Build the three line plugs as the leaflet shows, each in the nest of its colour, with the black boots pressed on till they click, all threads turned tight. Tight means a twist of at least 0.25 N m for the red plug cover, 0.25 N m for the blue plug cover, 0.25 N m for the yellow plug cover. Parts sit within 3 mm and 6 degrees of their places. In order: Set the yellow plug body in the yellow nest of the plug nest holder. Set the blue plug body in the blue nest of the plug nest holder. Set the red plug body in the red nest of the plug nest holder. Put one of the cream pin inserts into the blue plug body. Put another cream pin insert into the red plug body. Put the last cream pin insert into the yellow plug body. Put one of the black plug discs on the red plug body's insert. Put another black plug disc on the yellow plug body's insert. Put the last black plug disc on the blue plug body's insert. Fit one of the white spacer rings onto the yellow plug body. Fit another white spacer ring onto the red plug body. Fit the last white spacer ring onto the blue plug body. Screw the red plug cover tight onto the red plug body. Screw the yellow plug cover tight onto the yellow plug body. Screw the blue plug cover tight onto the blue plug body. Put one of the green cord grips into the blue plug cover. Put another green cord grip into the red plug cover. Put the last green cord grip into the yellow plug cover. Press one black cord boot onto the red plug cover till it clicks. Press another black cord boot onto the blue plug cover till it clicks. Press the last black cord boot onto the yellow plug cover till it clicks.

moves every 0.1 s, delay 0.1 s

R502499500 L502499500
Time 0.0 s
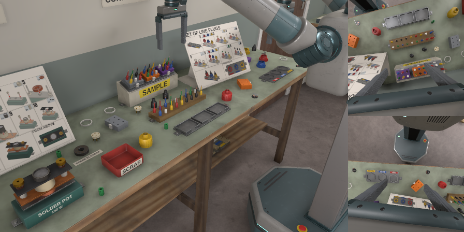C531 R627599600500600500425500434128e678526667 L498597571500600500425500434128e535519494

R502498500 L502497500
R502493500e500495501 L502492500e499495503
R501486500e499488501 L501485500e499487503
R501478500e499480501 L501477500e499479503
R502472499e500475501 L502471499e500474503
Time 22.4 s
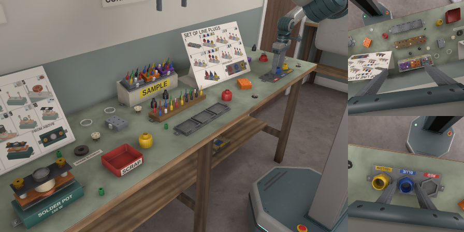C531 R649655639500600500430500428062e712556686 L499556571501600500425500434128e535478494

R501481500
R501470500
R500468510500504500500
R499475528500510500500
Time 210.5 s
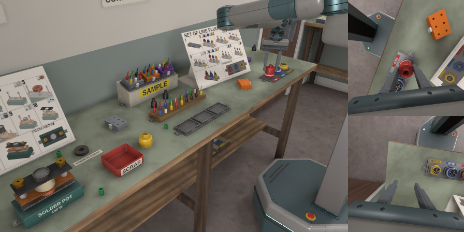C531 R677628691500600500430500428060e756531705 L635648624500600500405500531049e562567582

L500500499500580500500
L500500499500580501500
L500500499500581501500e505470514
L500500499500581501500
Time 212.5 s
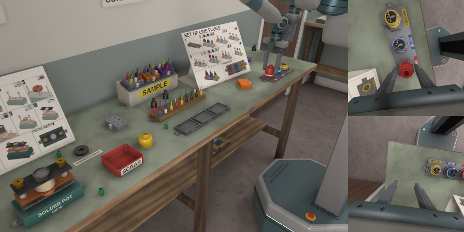C531 R677628691500600500430500428060e756531705 L635649624500600500563500422060e570532597

L500499499500488500500
L500499499500472500500
L500500499500453500500e495511496
L500500499500439500500
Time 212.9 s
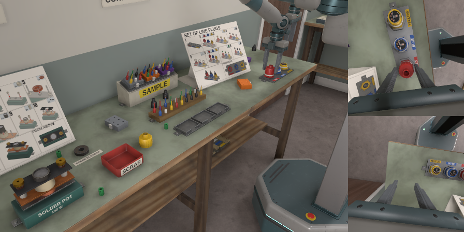C531 R677628691500600500430500428060e756531705 L635648624500600500571500430060e570533597

L500500498501430500500
L500499498501426500500
L501499498501424500500
L500499499500422500500
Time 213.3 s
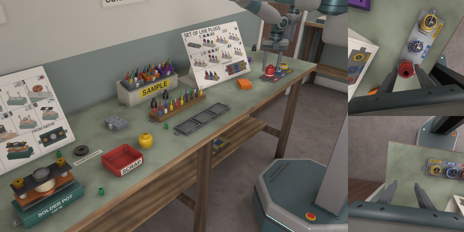C531 R677628691500600500430500428060e755530705 L635648624500600500600500494060e567538595

L500499499500421500500e492524490
L500499499500420500500
L500499499500420501500
L500500498500420501500
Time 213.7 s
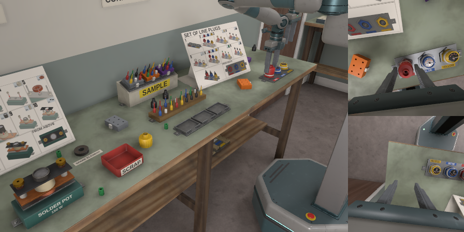C531 R677628691500600500430500428060e756531705 L635648624500600500568500573060e564546591

L500500499501420501500
L500500498501420500500e496526489
L500499498501420500500
L500499498501420500500
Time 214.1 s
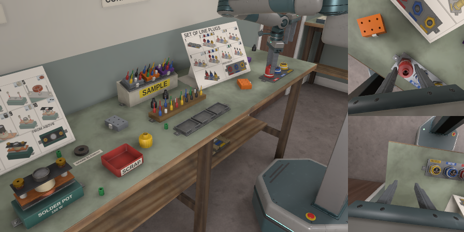C531 R677628691500600500430500428060e756531705 L635648624500600500486500599060e563555588

L500499499500420500500
L500500498500420500500
L500500499500420500500e502529489
L500499499501420500500
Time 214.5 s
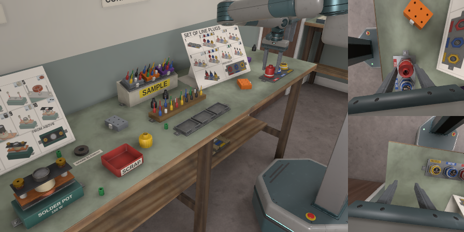C531 R677628691500600500430500428060e756531705 L635648624500600500414500551060e562564584

L500499499501419500500
L500499498501419500500
L500500498500420500500e506531488
L500500498500420500500
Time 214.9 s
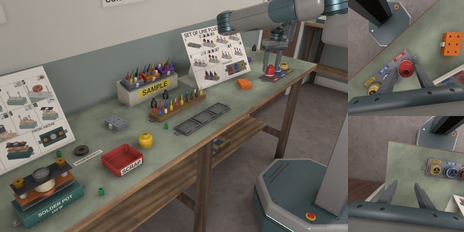C531 R677628691500600500430500428060e756531705 L635648624500600500407500464060e563574579

L500499499500425500500
L500499499500432500500
L500499499500449501500
L500500498500469501500
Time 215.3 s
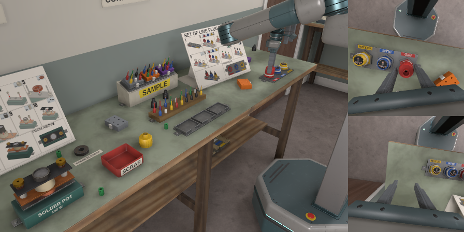C531 R677628691500600500430500428060e756531705 L635648624500600500457500410060e565584575

hold
L500499499501495500500
L500499499
hold
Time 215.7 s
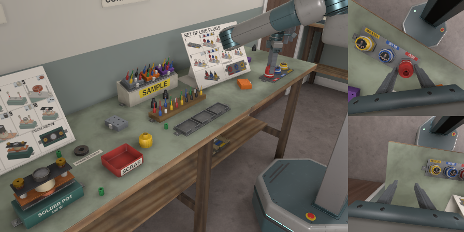C531 R677628691500600500430500428060e756531705 L635648624500600500491499400060e567588574

L500499499500500500482
hold
L500499499
hold
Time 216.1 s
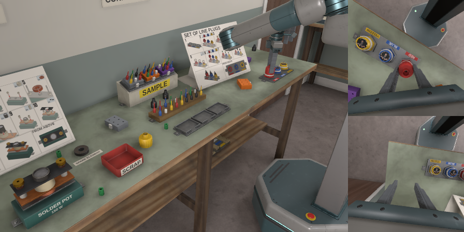C531 R677628691500600500430500428060e756531705 L635648624500600500492500400049e567588574

L500499499500503500500
L500499499500516500504e496490504
L500499499500533500500
L500500499500551500500
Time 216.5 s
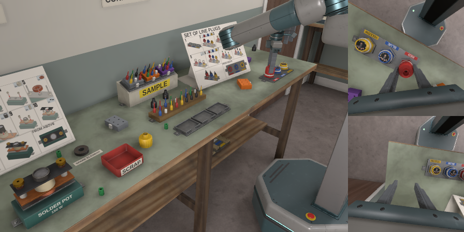C531 R677628691500600500430500428060e756531705 L635648624500600500483500402049e566587574

L500500499500564500500e492471512
L500500499500572500500
L500500499500576500500
L500500499500577500500
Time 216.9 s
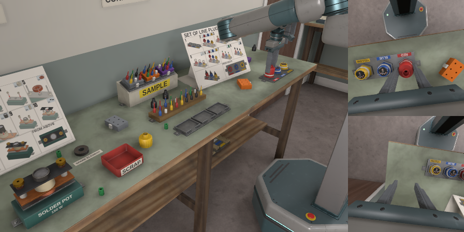C531 R677628691500600500430500428060e756531705 L635648624500600500423500436049e564579578

L500500499500577500500e496468513
L500500499500577500500
L500500499500578500500
L500500499500578500500
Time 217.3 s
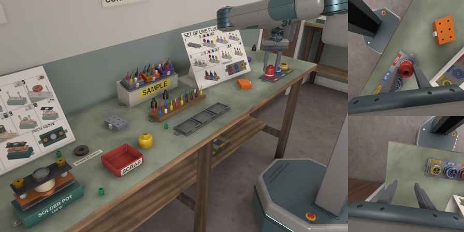C531 R677628691500600500430500428060e756531705 L635648624500600500401500517049e562569581

L500500499500578500500
L501500499500578500500e502471513
L501500499500578500500
L501500499500577500500
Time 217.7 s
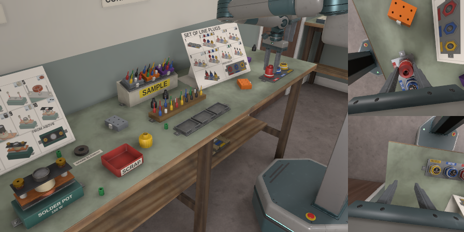C531 R677628691500600500430500428060e756531705 L634648624500600500449500586049e562560585

L501500499500577500500
L501500499500578500500
L501500499500578500500
L501500499500578500500e506474511
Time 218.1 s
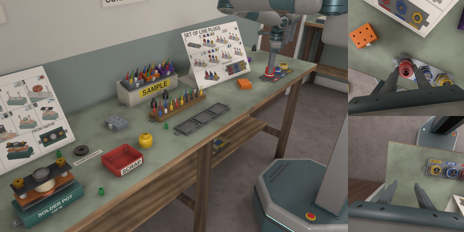C531 R677628691500600500430500428060e756531705 L635648624500600500533500594049e563551589

L501500499500578500500
L501500499500578500500
L500500499500576500500
L500500499500569500500
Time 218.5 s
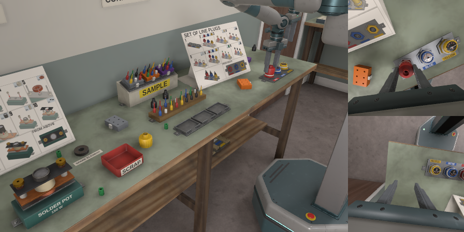C531 R677628691500600500430500428060e756531705 L635649624500600500593501536049e566543593

L500500499500561500500
L500500499500555500500
L500500499500551500500e509484508
L500500499500546500500
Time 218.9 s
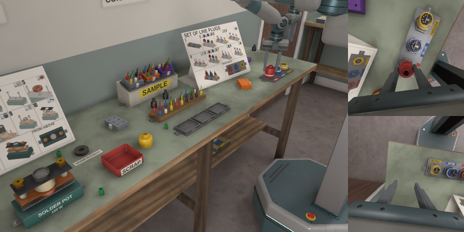C531 R677628691500600500430500428060e756531705 L635649624500600500595500468049e568537595

L500500499500540500500
L500499499500534500500
L500499499500529500500
L500499499500525500500
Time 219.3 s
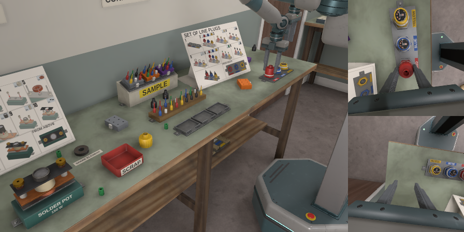C531 R677628691500600500430500428060e756531705 L635649624500600500573500431049e570533597

L500499499500520500500
L500499499501514500500
hold
hold
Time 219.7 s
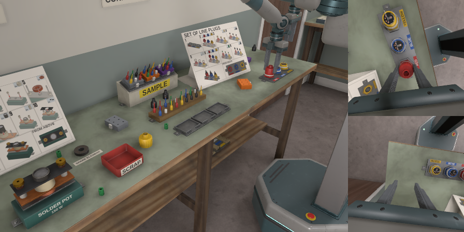C531 R677628691500600500430500428060e756531705 L635649624500600500559500419049e571531598

L499499499500504501500
hold
hold
hold
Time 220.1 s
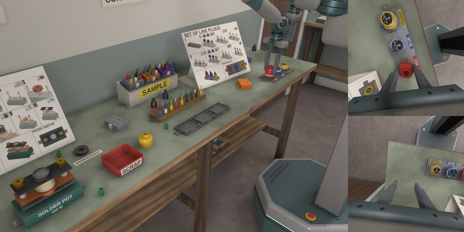C531 R677628691500600500430500428060e756531705 L635649624500600500557500418049e571531598

L499499499500508500490
L499499499500515500500
L500499499500521500500e508487506
L501499499501523500500e529463518
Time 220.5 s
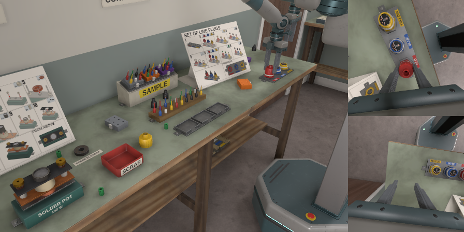C531 R677628691500600500430500428060e756531705 L635649624500600499551499414049e572531598

L500499499501518500500e534459520
hold
L499499499
hold
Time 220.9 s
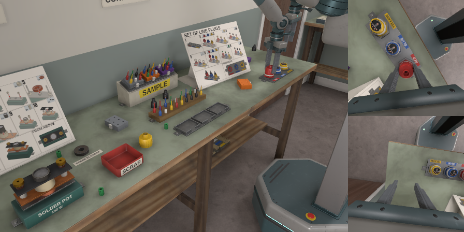C531 R678628691500600500430500428060e756531705 L635649624500600500536500407049e579520603

hold
hold
hold
L499499499500501501512
hold
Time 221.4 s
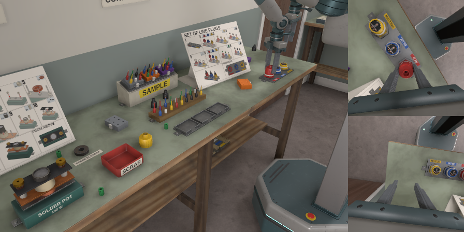C531 R677628691500600500430500428060e756531705 L635649624500600500535500406048e580519603

hold
hold
L500499499500498500500
L500499499500487500500
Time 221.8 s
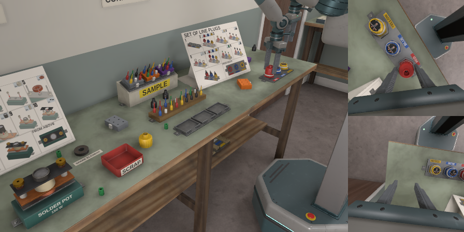C531 R677628691500600500430500428060e756531705 L635649624500600500534500406060e581519604

L500499499500473500500
L500500498501457500500
L500500498501446500500e482523490
L500500498501440500500e476531486
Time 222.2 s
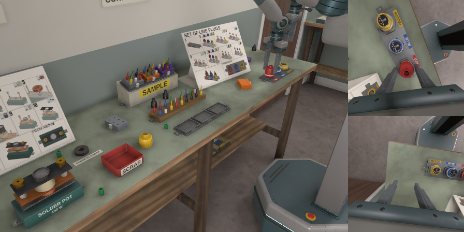C531 R677628691500600500430500428060e756531705 L635649624500600499550500413060e579521603

L500499498501438500500
L500499499501443500500
L500499499500451500500
L500500499500467500500
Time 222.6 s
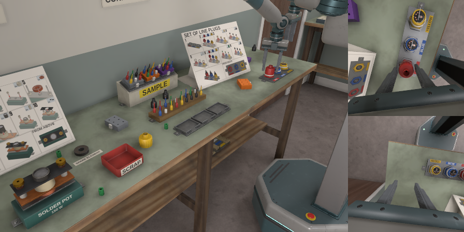C531 R677628691500600500430500428060e756531705 L635649624500600500595500469060e572529599

L500499499500482500479
hold
hold
hold
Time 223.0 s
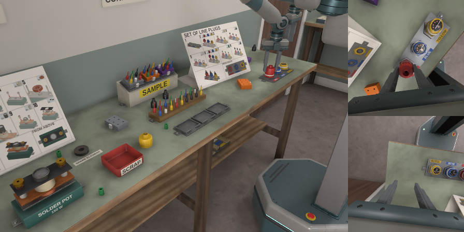C531 R677628691500600500430500428060e756531705 L635649624500600499600500497048e571532598

L501499498500501500500
L501499498500507500500
L500499499500513500500
L500499499500518500500
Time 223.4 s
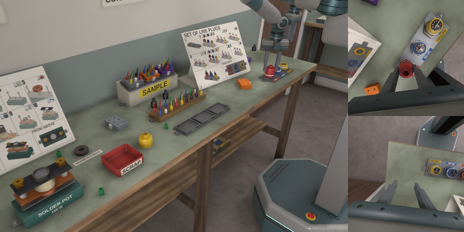C531 R677628691500600500430500428060e756531705 L635649624500600500600500496048e571532598

L500499499500522500500
L500499498500525500500
L500499498500525500500
L500499498500519500500
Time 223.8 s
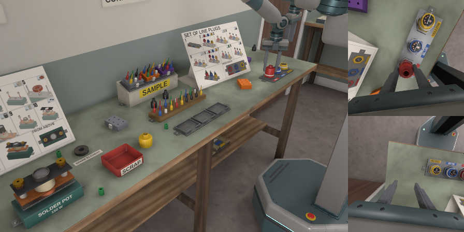C531 R677628691500600500430500428060e756531705 L635649624500600500598500479049e572531598

hold
hold
hold
hold
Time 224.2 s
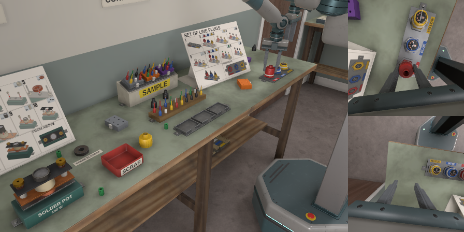C531 R677628691500600500430500428060e756531705 L635649624500600500594500465049e572530599

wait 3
L500499498
hold
hold
R496499502 L499499498501503500513
R490500508 L499498498
R480501517 L500493498
R470502527 L500486499
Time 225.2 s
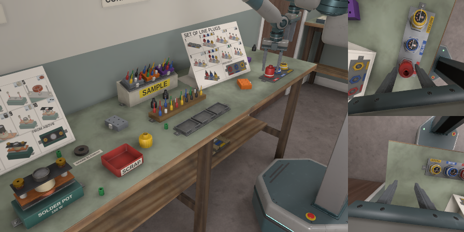C531 R676628692500600500430500428060e755531705 L634649624500600500593500464062e572530598

R461502536 L500474499e500477497
R455502541e455498509 L499465497500499500500e500470495
R455502542e454498507 L492466487500492500500
R459502538 L483473475500484500500
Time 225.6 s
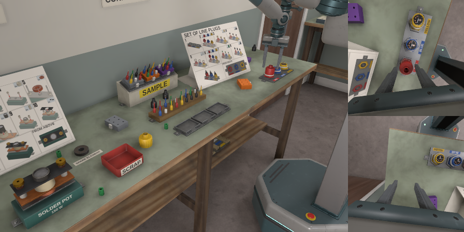C531 R665629702500600499430500428060e744530708 L634642624500600500593500463062e572523597

R467502530 L472484460500474500500
R476500520 L463493450500466500506
R487500511 L458499443499462500500
L457501440499460500500
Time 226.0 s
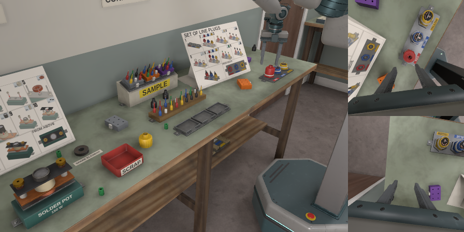C531 R654630713500600499430500428060e732530709 L628636616500600501598500481064e563518588

L457502439500459500500e450518430
L457502439500458500500e450525419
L457502439500458500500e452535406
L456503439499459500500e460536399
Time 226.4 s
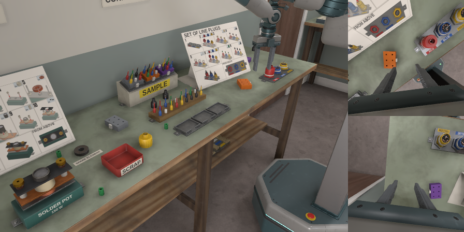C531 R652630715500600500430500428060e731530709 L612636595500600500595500532068e547523566

L455502440499459500500
L454502441500459501500
L452502443500459501500
L451502445500459501500e498511391
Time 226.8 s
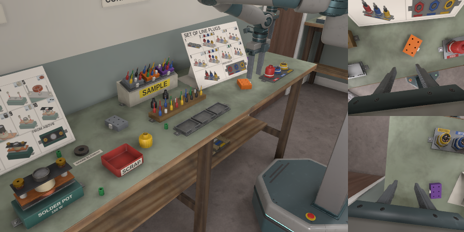C531 R652630715500600500430500428060e731530709 L599637579501600500574499567068e535532532

L448502448500459500500
R500499499e497500500 L446502449499458500500e518520388
Re497502500 L445502449499458500500
L444502449499458501500
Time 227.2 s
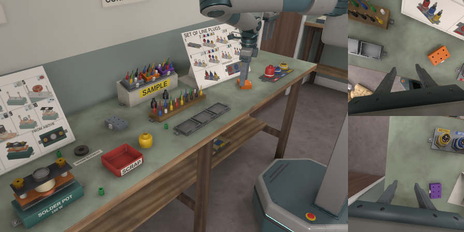C531 R652630715500600500430500428060e731530709 L581638560501600501531499595068e536536496

L444501450500459501500
L445501451500459501500e533499431
L445501451500459501500
L445502451500459501500
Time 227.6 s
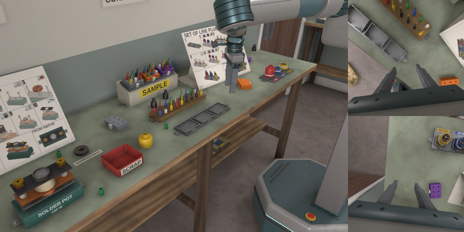C531 R652630715500600500430500428060e731530709 L562638544501600500485500599068e546539466

L445502450499459501500
L445502451499459501500
L445501451499459500500
L445501451500459500500
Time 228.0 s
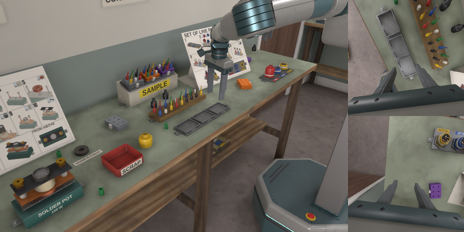C531 R652630715500600500430500428060e731530710 L544639528500600500442500581068e556539450

L445501451500459501500
L446501451500459501500
L446501451500459501500
L445501451500459501500
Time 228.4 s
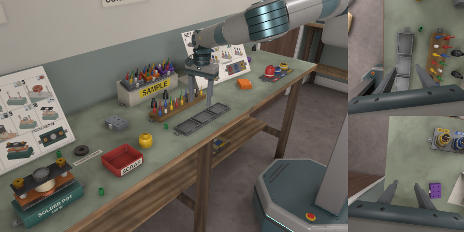C531 R652630715500600500430500428060e731530709 L526640513501600500412501547068e563540443

L445501451499459501500
L445501451499459501500
L445501452499459501500
L445501452499459501500
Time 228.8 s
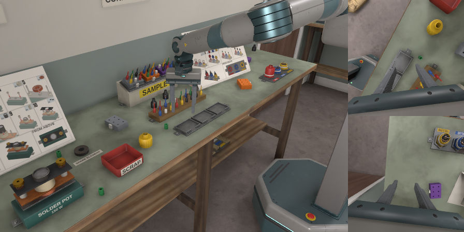C531 R652630715500600500430500428060e731530710 L508641497501600500400501502068e564540442

L446501452499459501500
L446500452500459501500e480500522
L448500455500461501500e477500527
L452500459499464501500e477500531
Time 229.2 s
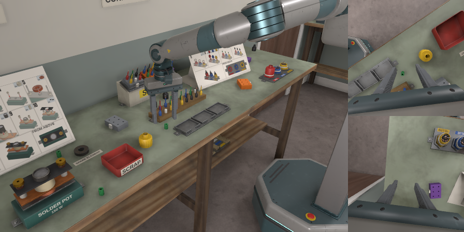C531 R652630715500600500430500428060e731530709 L490642482501600500410501457068e559540447

L462499468499472502500e478501528
L474498477499480502500
L485497487
L494497493499495501500
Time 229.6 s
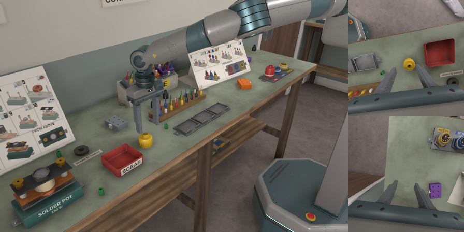C531 R652630715500600500430500428060e731530710 L476642470501600501430501429068e553540455

L499498497
hold
hold
hold
hold
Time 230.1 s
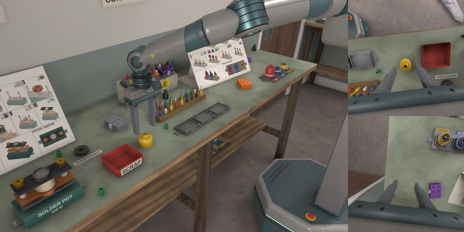C531 R652630715500600500430500428060e731530709 L474642469500600500433500426068e552540457

L502498501
R503500501 L503498502
hold
hold
hold
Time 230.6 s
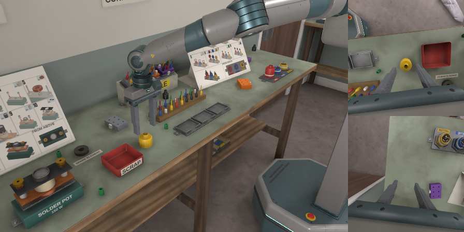C531 R652630715500600500430500428060e731530709 L474642469500600500433500426068e552540456

hold
hold
R501499500
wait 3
L501503500
L501508500
L501518501
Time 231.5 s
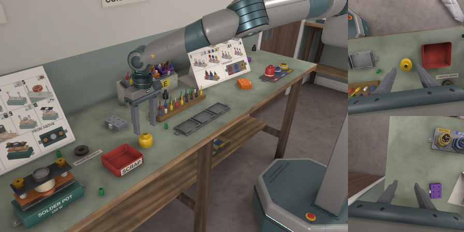C531 R652630715500600500430500428060e731530709 L474642469500600500433500426068e552540456

L501525501
L501529501
L501527500
L501521500
